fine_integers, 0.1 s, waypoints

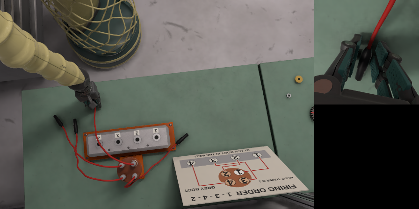R 433 -575 26, 13 -15 -98, -77 -63 0, 28. Camera 779 -643 1175, -8 16 -98, 89 45 0
43344,-57490,2639,27549,-13021,2725,2754

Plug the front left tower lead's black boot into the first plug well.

43305,-57406,2659,27548,-13028,2745,0
